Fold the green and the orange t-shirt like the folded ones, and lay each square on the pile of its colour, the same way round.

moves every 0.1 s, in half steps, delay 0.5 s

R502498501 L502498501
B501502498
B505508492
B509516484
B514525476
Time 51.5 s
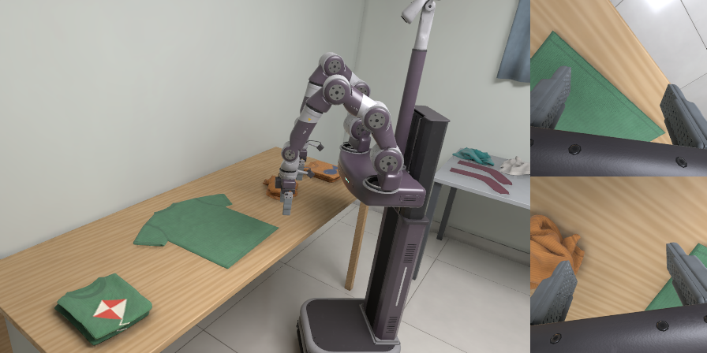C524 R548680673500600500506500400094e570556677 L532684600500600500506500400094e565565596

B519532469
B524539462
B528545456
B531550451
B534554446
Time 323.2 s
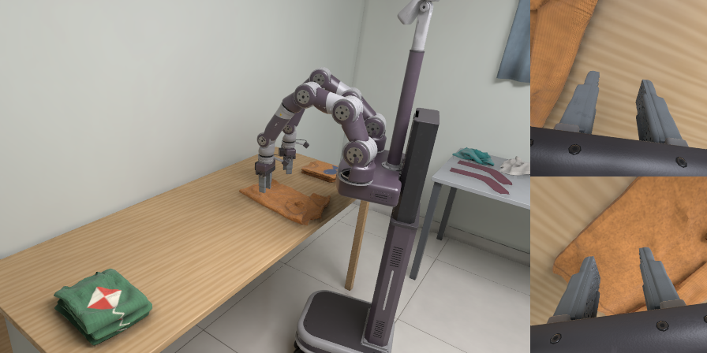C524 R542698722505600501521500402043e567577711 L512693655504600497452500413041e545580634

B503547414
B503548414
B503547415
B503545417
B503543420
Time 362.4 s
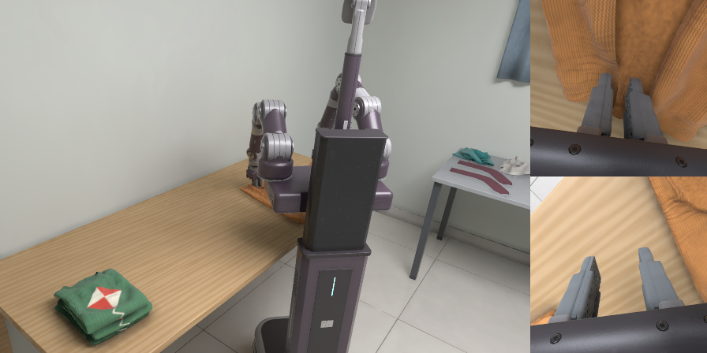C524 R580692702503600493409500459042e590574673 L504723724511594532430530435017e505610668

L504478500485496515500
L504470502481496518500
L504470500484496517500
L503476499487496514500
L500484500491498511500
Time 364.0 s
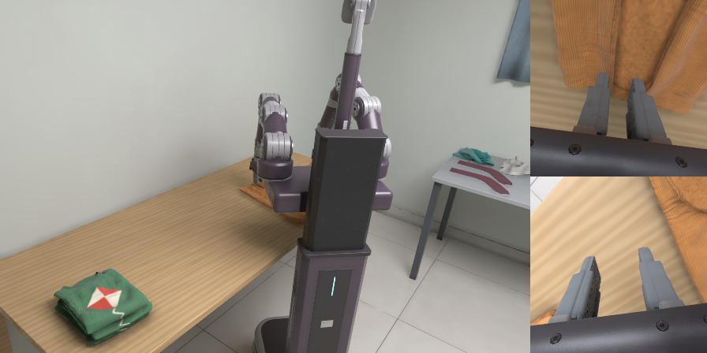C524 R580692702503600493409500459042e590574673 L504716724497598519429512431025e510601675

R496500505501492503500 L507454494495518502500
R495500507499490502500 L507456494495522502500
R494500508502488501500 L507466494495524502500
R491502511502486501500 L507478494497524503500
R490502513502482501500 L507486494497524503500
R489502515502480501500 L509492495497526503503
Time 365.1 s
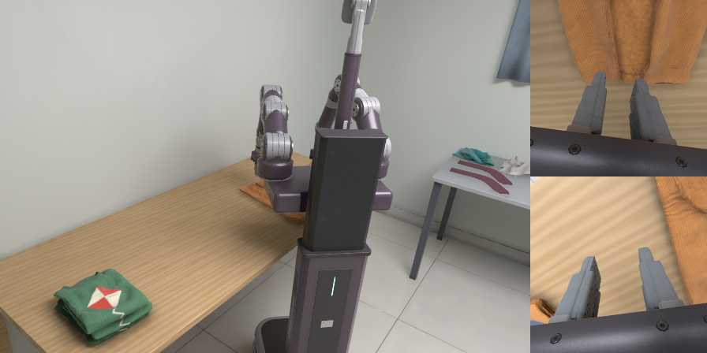C524 R577693706503600495415500447042e589576674 L506704723498599515413506451028e511592672

R487504520502476501500 L513494501498538504500
R488502519503476503500 L514494502499536502500
R487502516503476503500 L514496502499538502500
R487502516504476502500 L515494500501538503503
R486502518504476502500 L514494502501538503500
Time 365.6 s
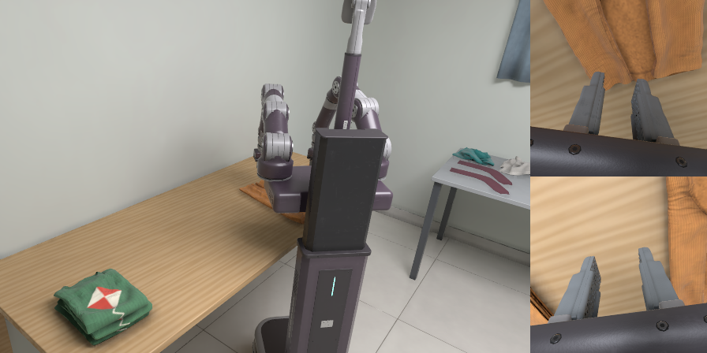C524 R573694711502600498428500430042e587578676 L510703722500599514402503478031e513591671

R488502517503476503500 L514496502499538502500
R488502517503476503500 L513496501498538504500
R489504515502476501500 L513496501500536504500
R487502516504478502500 L514496502501536503500
R487502516504478502500 L514496502499538502500
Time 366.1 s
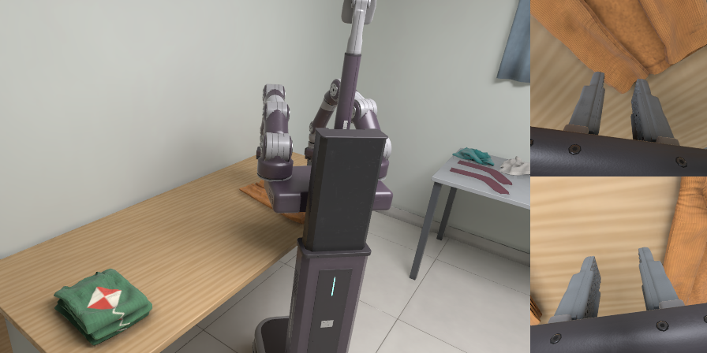C524 R570696716500600499445500416042e585581678 L513702723503599513401501513032e514591672

R488502517504478502500 L514496504499538502500
R489502515501478503500 L514496502501538503500
R488502517501478503500 L514496502501538503500
R489504515504478502500 L514496502501538503503
R488502517504478502500 L514496504499536502500
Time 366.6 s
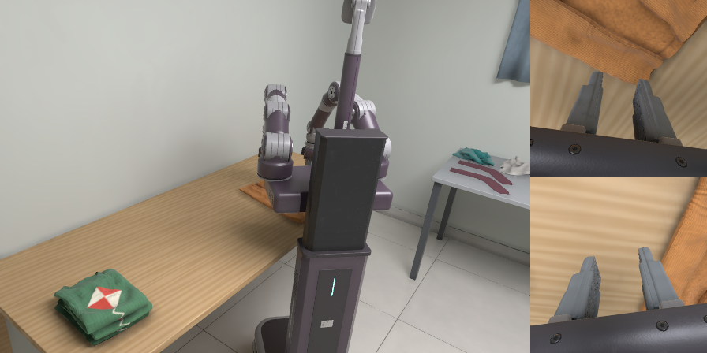C524 R566697721498600501465501406042e584584679 L517701724504599511411498545034e516591672

R488502517503478503500 L514496502499536502500
R488502517503478503500 L514496504501538503500
R489502515504478502500 L514496504501538503500
R488502512502480501500 L514496504501534503500
R488500512502482501500 L514498504499530502500
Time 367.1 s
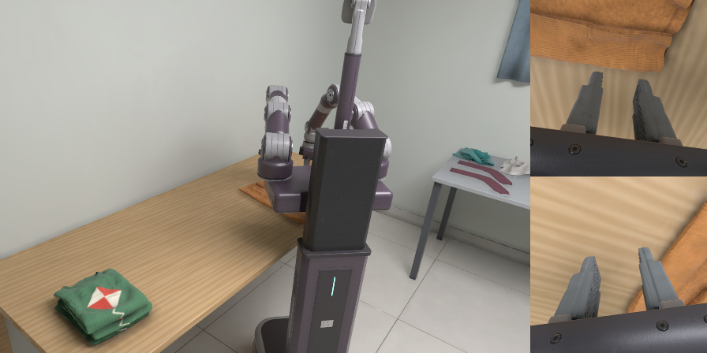C524 R563698725496600503485502401042e583588681 L520700725505599510432496573037e518592672

R491502511502484501500 L513498501499528502500
R493500512502486501500 L511498500499524502503
R494500508502490501500 L508496501502518501500
R495500507502492501500 L506498501502514501500
R497500503501494503500 L504498500500512500500
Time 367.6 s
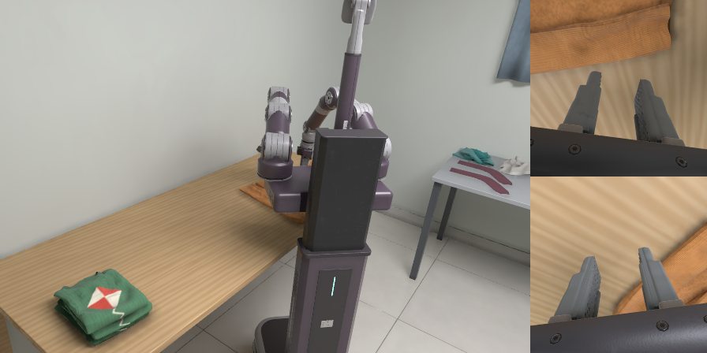C524 R560699730494600504504504400042e582591683 L524700727506600508460495591037e520593673

R497498501501496503500
R500498500500498500500 L501498498500502500500
hold
hold
hold
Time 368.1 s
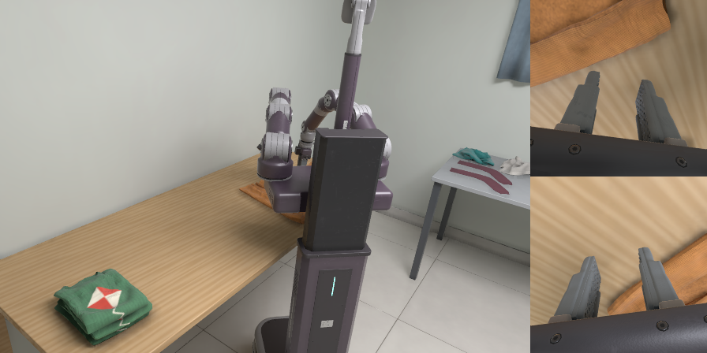C524 R558700733493600504516505401042e582594684 L526700728506600507479495598040e521594673

B500498503
B501493513
B503487526
B505479540
B507473553
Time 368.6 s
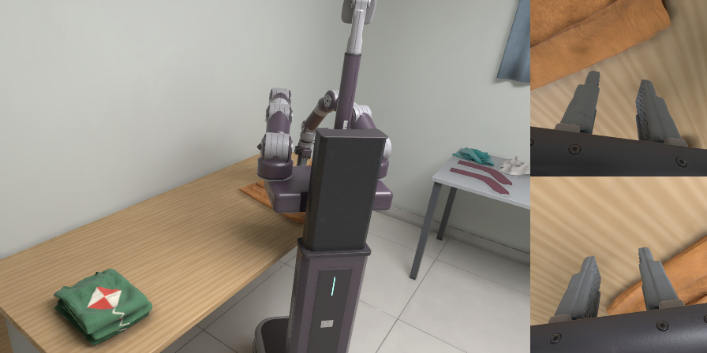C524 R557700733492600504518505402042e582594684 L527700728506600506482495598040e521595674

L504498500 B509468563
B510464570
B511461575
B511461578
B511461577
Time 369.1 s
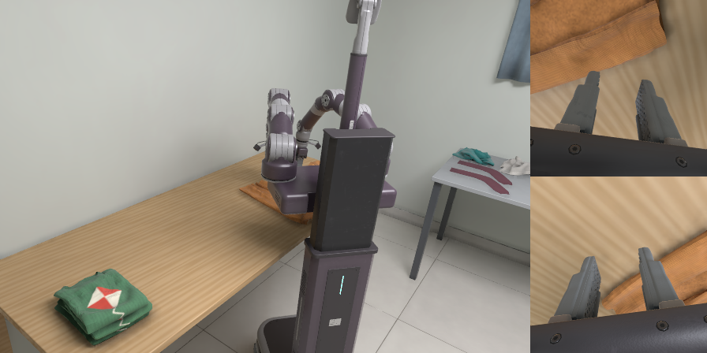C524 R552700734492600503524505403042e580594687 L522700727506600507475495597040e520595672

B510463573
B509467566
B508471558
B506477546
B504483533
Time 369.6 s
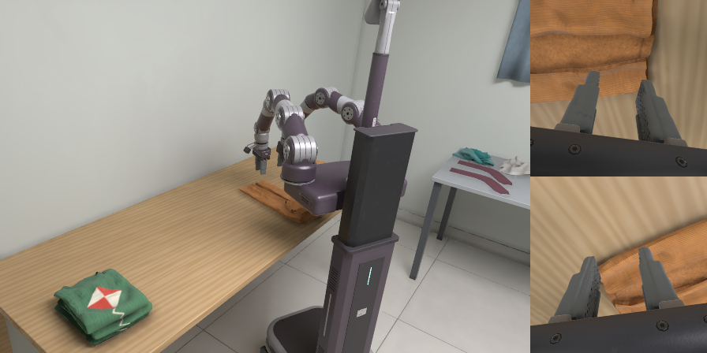C524 R532700735492600501551505414042e573595697 L505700720504600508449495586040e519595667

B502490519
hold
hold
hold
hold
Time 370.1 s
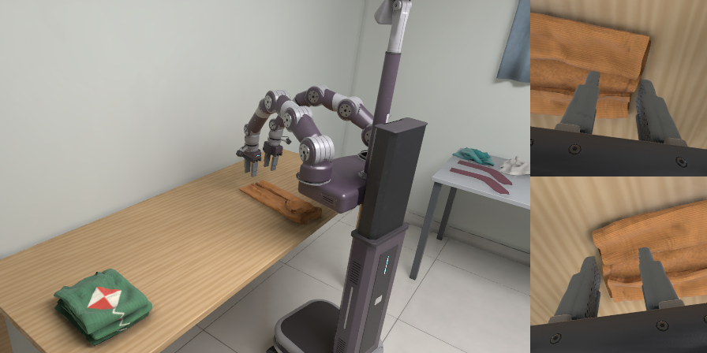C524 R517700733492600499567505426042e565594703 L494700711502600508432495573040e518595662

hold
hold
R501502498 L503502499
R501506498 L501506498
R501512498 L500512500
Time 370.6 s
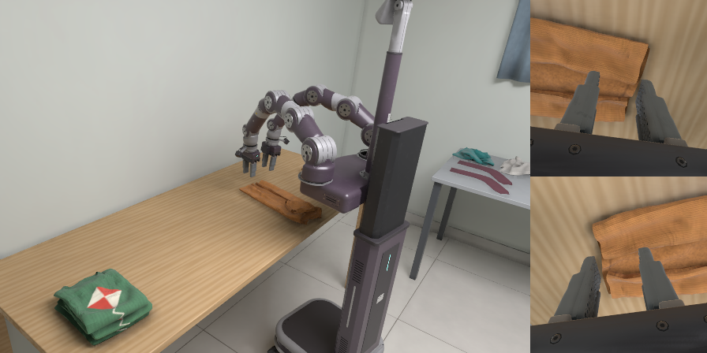C524 R516700732492600499569505428042e563594704 L493700710502600509431495572040e518595662

R500518500 L499518502498500499500
R497524501498500499500 L501524503
R496528500 L501528503
R496532498499500497500 L499532502500500500500
R498534499 L498534504498500499500
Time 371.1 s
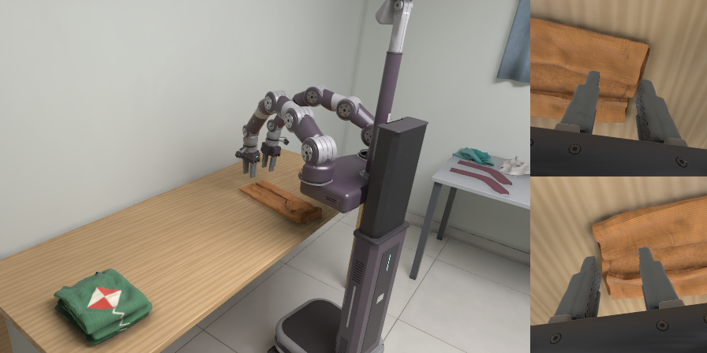C524 R516701732492600499569505428042e563595704 L493701710502600509431495572040e518595662

R497536501 L498534504
R497538501498500499500 L500536504498500499500
R496538500 L498536504
R496536500 L498536504498500499500
R496532500500500500500 L499534502
